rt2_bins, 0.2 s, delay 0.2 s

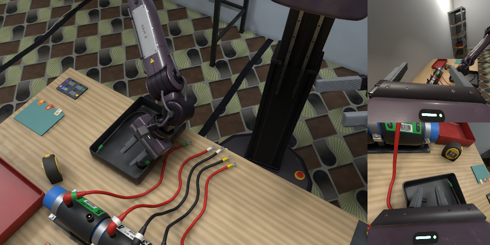R 475 -342 59, 42 -53 -73, -38 -84 39, 32. L 462 77 465, 41 -91 -7, -85 -36 -39, 110. Camera 889 -1 875, -56 -24 -79, -39 92 0

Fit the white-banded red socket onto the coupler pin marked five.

0 141 129 159 143 113 134 181 128 128 128 128 128 128 0
